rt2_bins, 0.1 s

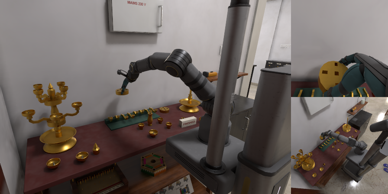R 595 205 219, 23 34 -91, 87 -49 3, 76, tips 12 -3 105, 21 85 105, 5 85 105. Base. Camera -350 631 523, 80 -51 -32, -53 -85 1

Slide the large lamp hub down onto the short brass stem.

0 128 110 137 129 128 122 63 128 127 128 127 127 128 128 128 128 128 128 128
